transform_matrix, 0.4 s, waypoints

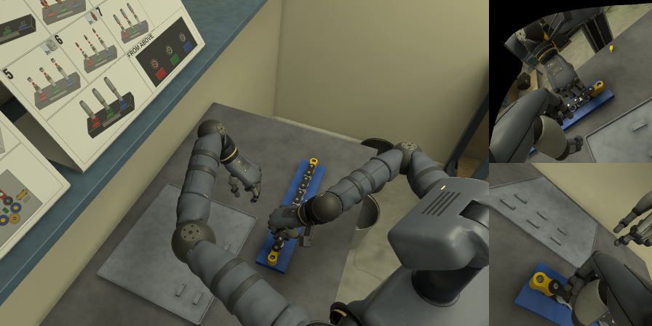R 425 47 75, 0 0 -100, 83 56 0, 0, tips 21 44 80, 16 53 126, 6 43 75, -10 40 66, -22 38 60. L 550 91 161, -1 0 -100, 82 57 0, 19, tips 15 -23 124, 15 -71 126, 6 -44 74, -10 -41 66, -21 -39 59. Base. Camera -43 450 1056, 58 -35 -74, -51 -86 1
right matrix: -0.563 0.827 -0.005 0.425 0.827 0.563 0.003 0.047 0.005 -0.002 -1.000 0.075; gripper: 0.000; thumb: 0.021 0.044 0.080; index: 0.016 0.053 0.126; middle: 0.006 0.043 0.075; ring: -0.010 0.040 0.066; little: -0.022 0.038 0.060
left matrix: -0.573 0.819 -0.005 0.550 0.819 0.573 -0.001 0.091 0.003 -0.005 -1.000 0.161; gripper: 0.019; thumb: 0.015 -0.023 0.124; index: 0.015 -0.071 0.126; middle: 0.006 -0.044 0.074; ring: -0.010 -0.041 0.066; little: -0.021 -0.039 0.059
base: 0.000 0.000 0.000

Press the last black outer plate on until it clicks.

right matrix: -0.564 0.826 -0.003 0.363 0.826 0.564 0.001 0.040 0.002 -0.002 -1.000 0.153; index: 0.017 0.049 0.125
left matrix: -0.573 0.819 -0.005 0.549 0.819 0.573 -0.001 0.091 0.002 -0.004 -1.000 0.162; index: 0.015 -0.070 0.125
